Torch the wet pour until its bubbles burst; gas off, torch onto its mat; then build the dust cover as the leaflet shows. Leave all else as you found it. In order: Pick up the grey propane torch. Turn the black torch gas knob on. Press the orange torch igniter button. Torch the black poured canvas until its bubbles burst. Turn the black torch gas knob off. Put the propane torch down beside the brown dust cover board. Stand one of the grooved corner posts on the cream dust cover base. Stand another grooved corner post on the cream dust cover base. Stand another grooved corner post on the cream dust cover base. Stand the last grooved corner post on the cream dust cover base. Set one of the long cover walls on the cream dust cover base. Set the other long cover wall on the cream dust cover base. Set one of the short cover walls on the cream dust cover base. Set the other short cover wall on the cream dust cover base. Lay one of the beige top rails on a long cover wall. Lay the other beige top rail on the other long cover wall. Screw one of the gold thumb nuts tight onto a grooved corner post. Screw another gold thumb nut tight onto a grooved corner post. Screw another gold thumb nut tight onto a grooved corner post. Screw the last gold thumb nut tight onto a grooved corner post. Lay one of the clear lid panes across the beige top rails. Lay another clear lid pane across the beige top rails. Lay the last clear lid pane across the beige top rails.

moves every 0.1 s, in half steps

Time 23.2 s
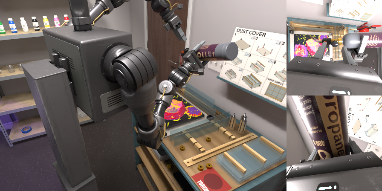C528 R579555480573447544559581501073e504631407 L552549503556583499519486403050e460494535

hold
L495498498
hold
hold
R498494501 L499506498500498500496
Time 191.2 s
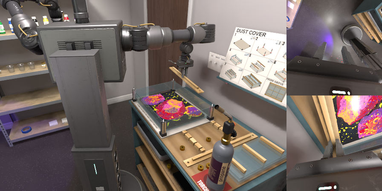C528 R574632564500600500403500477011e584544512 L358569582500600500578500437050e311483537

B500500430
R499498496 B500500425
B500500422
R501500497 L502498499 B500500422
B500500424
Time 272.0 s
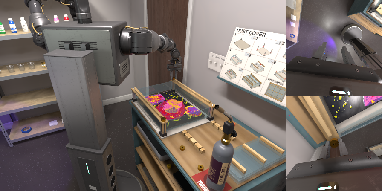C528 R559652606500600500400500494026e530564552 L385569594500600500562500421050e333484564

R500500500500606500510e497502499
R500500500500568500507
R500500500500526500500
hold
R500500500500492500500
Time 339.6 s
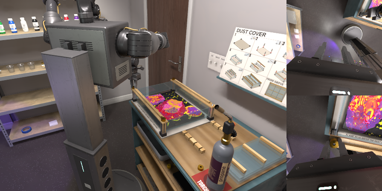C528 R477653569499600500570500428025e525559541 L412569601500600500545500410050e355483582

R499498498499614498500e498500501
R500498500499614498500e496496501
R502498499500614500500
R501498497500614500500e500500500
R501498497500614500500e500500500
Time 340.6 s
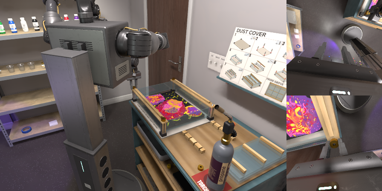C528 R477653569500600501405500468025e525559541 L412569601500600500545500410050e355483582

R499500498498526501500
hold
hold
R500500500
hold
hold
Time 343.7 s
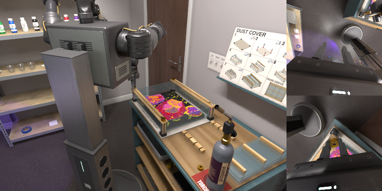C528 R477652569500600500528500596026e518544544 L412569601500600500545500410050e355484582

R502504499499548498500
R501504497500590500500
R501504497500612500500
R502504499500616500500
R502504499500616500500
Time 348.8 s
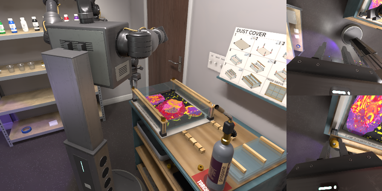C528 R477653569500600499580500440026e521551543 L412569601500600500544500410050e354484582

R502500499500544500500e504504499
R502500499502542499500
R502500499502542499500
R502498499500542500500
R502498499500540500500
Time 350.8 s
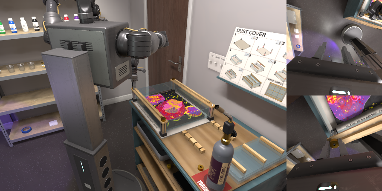C528 R477653569500600500521500402026e524557541 L412569601500600500544500410050e354484582

hold
R499500498500504500510
R499500498500504500509
hold
hold
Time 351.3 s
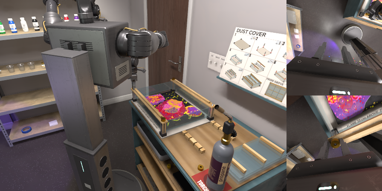C528 R477653570500600500520500402034e523557542 L412570601500600500545500410050e354484582

hold
R500496494
R500490494
R502472495
R506450494
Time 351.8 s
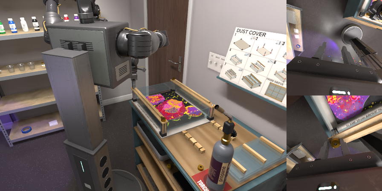C528 R477650569500600500519500402035e524556541 L412570601500600500545500410050e354484581

R516430492498498501500e521442499
R534418495e530416496
R562424489498496501500e553416482
R593444477497496497500
R610472469497496499500
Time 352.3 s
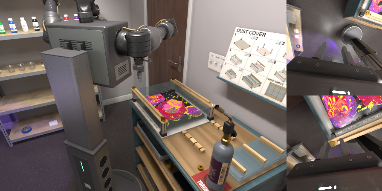C528 R491634566499600500522500402035e536540538 L412569601500600500545500410050e355483582

R618492462498496501511
R612502451499494503500
R600508439
R582512417498496501500e579498429
R567516399500494500500
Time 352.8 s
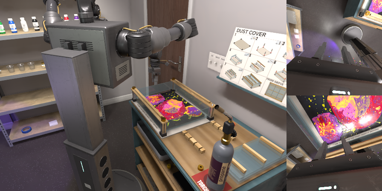C528 R518636549498600499526500403046e561539520 L412570601500600500544500410050e355483582

R559518387500494500500
R556518384499494503500
R555520382499494503500
R554522385
R553522383498496501500e552512392
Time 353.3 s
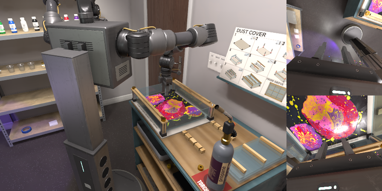C528 R533641519496600499531500405046e580543495 L412569601500600500544500410050e354483582

R551520383498494501500e547510383
R551518383498494501500
R552520381498494501500
R552520381499494503500
R554520385e503522328
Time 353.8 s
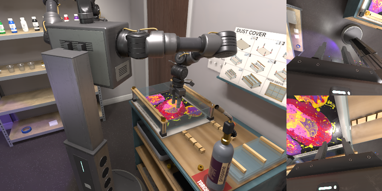C528 R547646488495600498536500407046e589547458 L412569601500600500544500410050e354484581

R553520383500496500500
R553520383500492500500
R549522382499488503500
R543522384497482503500
R532524390496470506500
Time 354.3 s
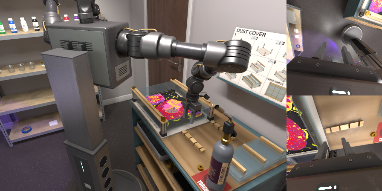C528 R559652457493600496546500411046e582547415 L412569601500600500545500410050e354484582

R521528396493458511500
R514530398491446511500
R510530399489438512500
R508532398487434511500
R508532398484434510500
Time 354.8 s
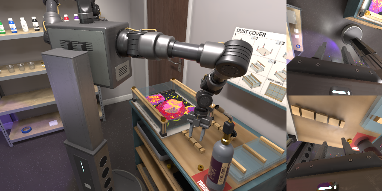C528 R563660430488598481584500446046e576545404 L412569601500600500545500410050e354484582

R507530403484436508500e509496514
R508528406485440507500e511500515
R508524423487450505500e506502511
R506516443490462501500e507506508
R504508469496478499500
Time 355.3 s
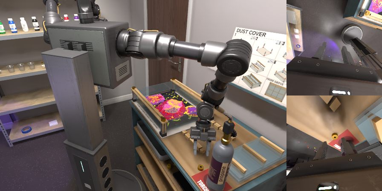C528 R565666410496594466599500488046e578545406 L412569601500600500544500410050e354484582

R501504483498490501500
hold
hold
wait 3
R499508496
R497518492
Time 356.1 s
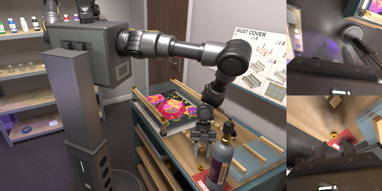C528 R565667408497594466600500490046e578546407 L412569601500600500544500410050e354483582

R498536488
R497552484
R495554480
R496548482e506536525
R498530488e502526512
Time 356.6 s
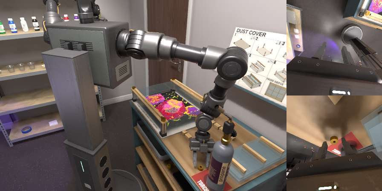C528 R564679404496594466600500490046e581554414 L412569601500600500545500410050e354484582

R497514492
R500504500
hold
hold
R500500500500500500471
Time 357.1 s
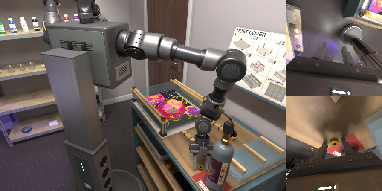C528 R564681403497594466600500490046e581555415 L412569601500600500544500410050e354484581

hold
hold
hold
hold
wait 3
R500498500
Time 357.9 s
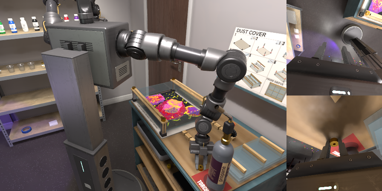C528 R564681403497594466600500490025e581555415 L412569601500600500544500410050e355484581

R500494500
R500480506
R501464515
R501446535
R505436558500498500500
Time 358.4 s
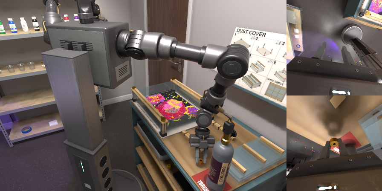C528 R564672409497594466600500490025e580550411 L412569601500600500544500410050e355484581

R516440583500494500500
R529448602498490501500
R541456615498488501500
R551460618498486501500
R557460618500484500500
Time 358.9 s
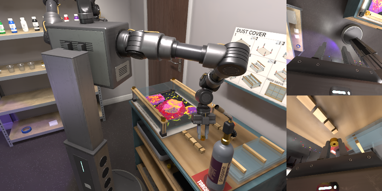C528 R574660436500594466600501501025e582550417 L412569601500600500545500410050e355484581

R558458615499482498500
R558456615499482498500
R558458613498482501500e521510588
R558458615500482500500e521488594
R560458615499482498500e519474605
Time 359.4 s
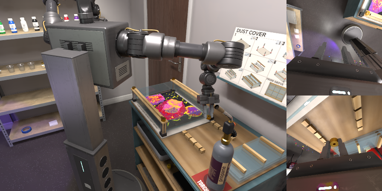C528 R589648466505594466599500517025e588553437 L412569601500600500544500410050e355483581

R560460615499482498500e513466607
R558468609500482500500e507460607
R557484599500480500500e499470604
R556500584501478497500e494486589
R545514563501478497500
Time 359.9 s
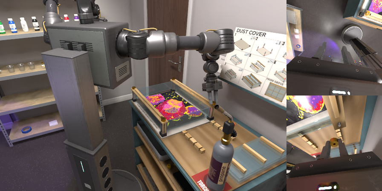C528 R604644492512594467594500534025e589545464 L412569601500600500544500410050e354484581

R533522542500482500500
R520518523500488500500
R510510509
R503504501502498499500
hold
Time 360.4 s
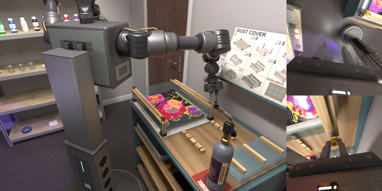C528 R608647497514594469591500541025e588547471 L412569601500600500544500410050e355484582

hold
hold
hold
R496500506
R493500511
R491500518
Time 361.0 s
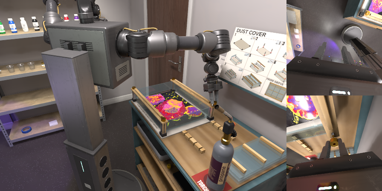C528 R607647498514594469591500541025e587547472 L412569601500600500545500410050e354484582

R490502520
R493506515
R496508508
R500510500
R501512497
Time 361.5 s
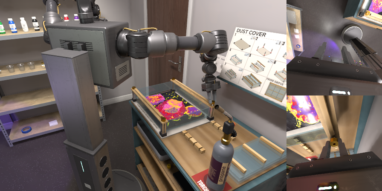C528 R606649501514594469591500541025e587548475 L412569601500600500545500410050e354484582

R499512498
R500508500
hold
hold
hold
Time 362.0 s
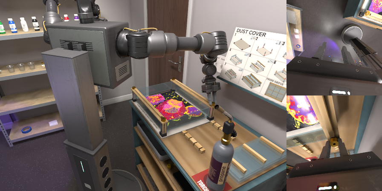C528 R606651501514594469591500541025e586549475 L412569601500600500544500410050e355484582

R498500501500500500511
hold
hold
hold
R500498500
R500494500
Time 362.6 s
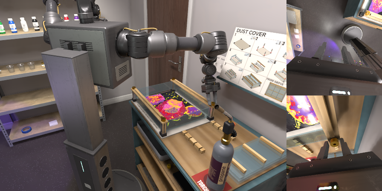C528 R606651501514594469591500541036e586549476 L412569601500600500545500410050e354484582

R499488503500502500500
R498482505500508500500
R496480506503516501500
R495486504505532502500e501486502
R496494499507548502500e500486500
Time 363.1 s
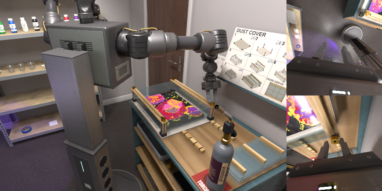C528 R605647502509595469596500529036e586547476 L412569601500600500544500410050e355484582

R497498499507554502500
R497502499509556501500
R497502499508556499500
R497500499508556499500
R497500499508556497500
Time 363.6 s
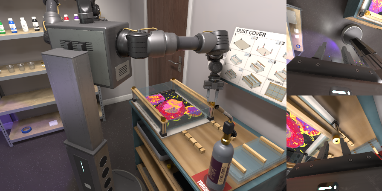C528 R603647503495597475598500481036e587548473 L412569601500600500545500410050e354484581

R506498494509562497500
R515498489515568499500
R525496481517574501500 L513494489
R533492472522582503500 L518492485
R510504486503498501500 L513490481 B500500500
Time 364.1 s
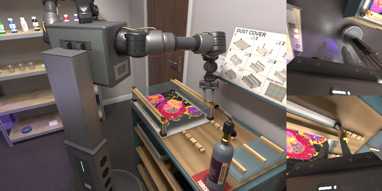C528 R599649507499597475585488450036e587551473 L410571603501600499545499411050e354483581

R513502481503486508500 L509490478
hold
hold
R496504501 L492504507
R497504503
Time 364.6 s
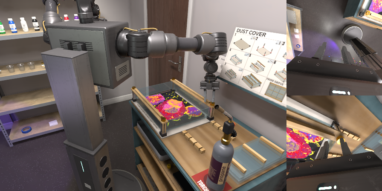C528 R601648505500596472590488458036e586550475 L411570601500600500545500411050e354484581

hold
R501502497505504502504
R501500497505504502500
R498498501e502488489 L504498499
R492492503e503482490 L503500501
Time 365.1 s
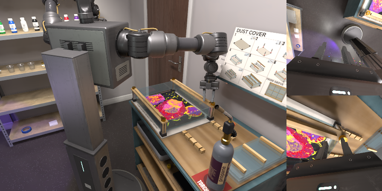C528 R600649506498596474589490456040e587550475 L411569601500600500545500411050e354484581

R484488501509508501500e506482473
R477486493517514501500e511484439
R473486484523522499500
R475486475528530497500 L498498494
R481488470531542498500
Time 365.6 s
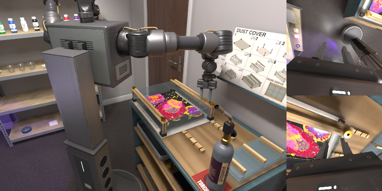C528 R594646505496599485583495445040e589546462 L411570602500600500545500411050e354483581

R490494478523552499500
R501500491513558500500
R504502501506562500500
R503502503504562499500
R502500499502562499500
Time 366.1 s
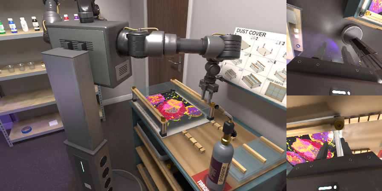C528 R594645501495600500544502410040e589547448 L412569601500600500545500411050e354483581

R504498494502562499500 L497498497
R506500487503562497500
R509500490501560497500 L501498497
R513502495500554500500
R522504503500546500500
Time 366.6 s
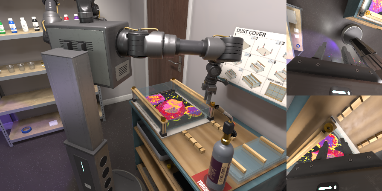C528 R596645500497600504491504401040e589548444 L411569600500600500545500411050e354483581

R529504505500536500500
R534504505500530500500
R535506505498528501500
R531506504498524501500
R522502503500516500500
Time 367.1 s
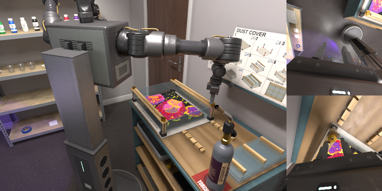C528 R604647501498600504463503407040e589550447 L411569601500600500545500411050e354483581

R511500502500508500500
hold
hold
R499500498
hold
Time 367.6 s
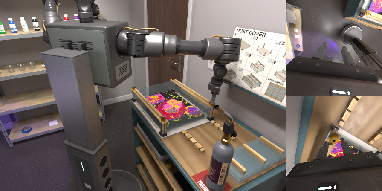C528 R606647501498600504460503409040e589550447 L411569601500600500545500411050e354483581

hold
hold
R502504499497496499496
R501508497495492498500
R501514497494490496500
R502518499495492498500
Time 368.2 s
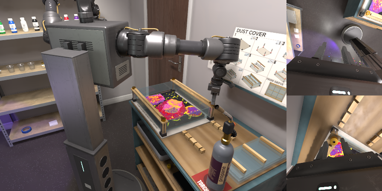C528 R606648501499600501464501407040e589551449 L411569601500600500545500411050e354483581

R502518499497494499500
R500514500499496498500
hold
hold
hold
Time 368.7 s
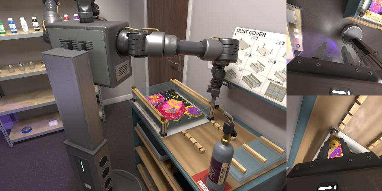C528 R606651501500600500467500406036e589552451 L411569601500600500545500411050e354483581

R500500500500500500480
hold
hold
hold
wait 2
R500500500500546500500
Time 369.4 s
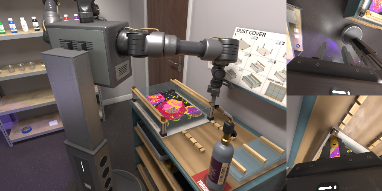C528 R606651501500600500467500406025e589552451 L411569601500600500545500411050e354483581

R500500500500594500500
R500500500501614502500e499502498
R500500500500614500500
R500500500500614500500
R500500500500614500500
